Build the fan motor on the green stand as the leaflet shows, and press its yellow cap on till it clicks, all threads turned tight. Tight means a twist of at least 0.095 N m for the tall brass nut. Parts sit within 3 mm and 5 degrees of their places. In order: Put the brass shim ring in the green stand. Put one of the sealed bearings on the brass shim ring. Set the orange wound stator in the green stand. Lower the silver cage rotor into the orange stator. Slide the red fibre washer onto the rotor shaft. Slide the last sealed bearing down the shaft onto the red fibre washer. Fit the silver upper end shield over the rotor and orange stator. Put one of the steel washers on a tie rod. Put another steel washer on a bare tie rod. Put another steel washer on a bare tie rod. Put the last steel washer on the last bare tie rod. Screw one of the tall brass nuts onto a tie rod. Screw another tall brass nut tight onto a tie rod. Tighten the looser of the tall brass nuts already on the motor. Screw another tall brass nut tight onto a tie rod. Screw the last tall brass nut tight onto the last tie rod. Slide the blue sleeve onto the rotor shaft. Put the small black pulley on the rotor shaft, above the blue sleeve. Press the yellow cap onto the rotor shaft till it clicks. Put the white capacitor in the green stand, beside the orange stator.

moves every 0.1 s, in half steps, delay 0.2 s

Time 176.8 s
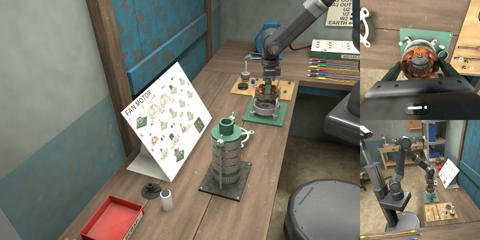C534 R581657518500600500524500597100e629522493

hold
hold
hold
R502498499
R502504499
R504508500
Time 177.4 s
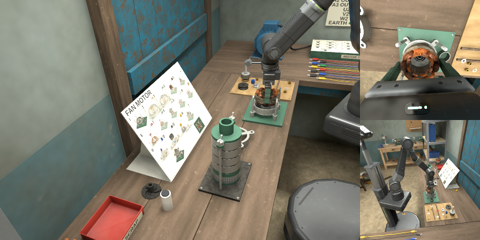C534 R581660518500600500524500597100e626524494

R504510500
R503512501
R503514501
R503512501
R503506498
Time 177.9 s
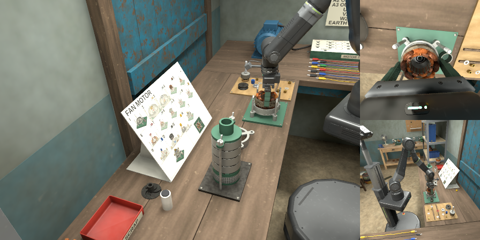C534 R581665518500600500524500597100e622526494

hold
R503494501
hold
hold
R503502501500500500510
hold
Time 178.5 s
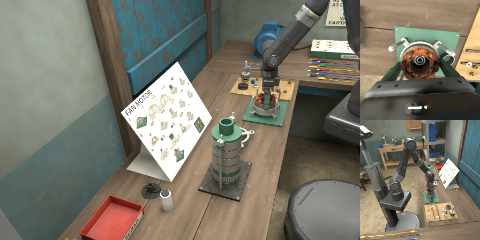C534 R581667518500600500524500597100e619527495

hold
hold
hold
hold
R503496498
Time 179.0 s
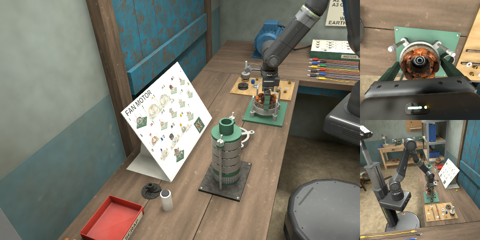C534 R581668518500600500524500597110e619528495

R502484499
R502468499
R503452501
R502444503
R501450516
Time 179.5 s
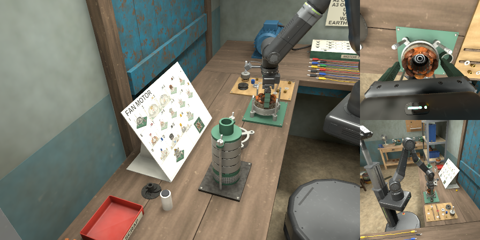C534 R581665518500600500524500597110e622526495

R498460534500502500460
R496468561500502500460
R495472586500504500460
R496476599500506500500
R494482603501506502460
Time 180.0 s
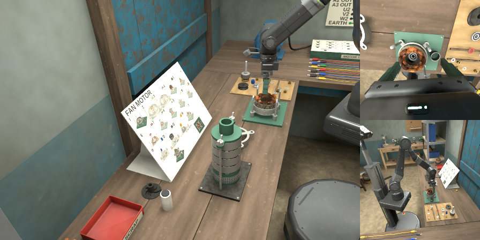C534 R580652527500600500525500597110e631522496

R494484603503506501460
R494486603502506499466
R493488606502508499500
R493490606500508500500
R495490605501508502500
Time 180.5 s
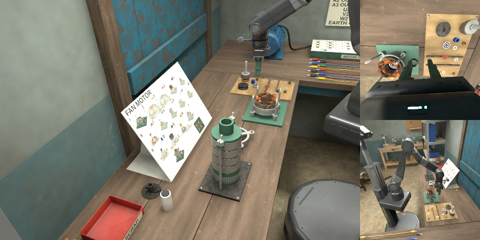C534 R578648555500600500531500595036e629525509

R494490603503508501500
R494490603502506499500
R493492601500506500500
R494494593
R496496580501504502500
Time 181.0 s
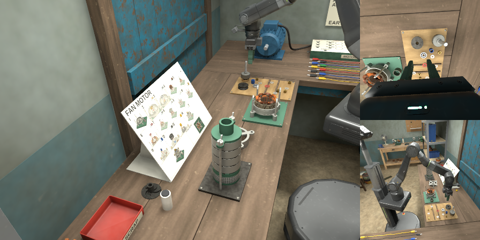C534 R576645584500600500537500593036e624532524

R497500563503504501500
R499504548
R499510524
R501516509500500500500
R500510500
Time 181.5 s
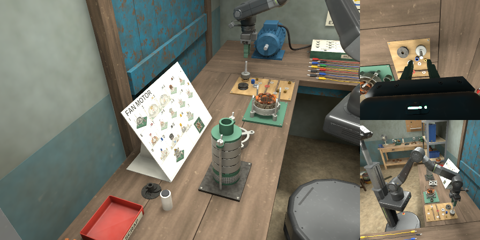C534 R575646602500600500540500592036e621540535

hold
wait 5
R501500497
hold
hold
hold
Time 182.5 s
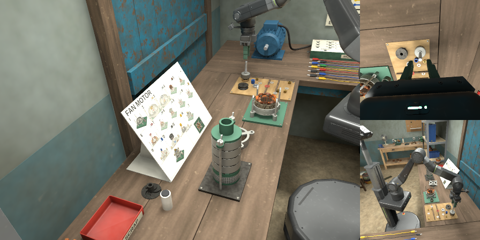C534 R575648602500600500540500592036e620541537

R502514499
R503532501
R503546501
R503548498
R503540498
R502526499
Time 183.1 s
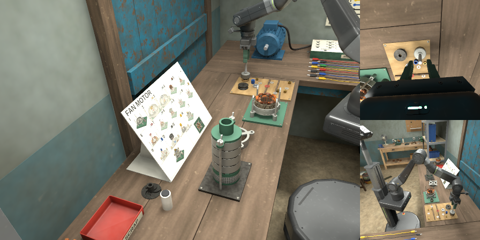C534 R575654603500600500540500592036e618544539

R500510500
R501502497
hold
R502498499500500500464
hold
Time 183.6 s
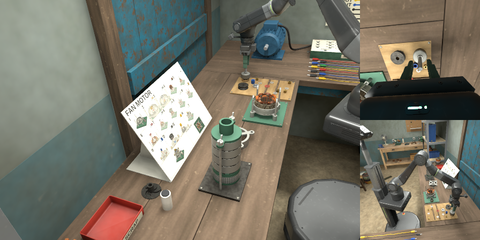C534 R575660602500600500540500592036e616546540

hold
hold
hold
hold
hold
hold
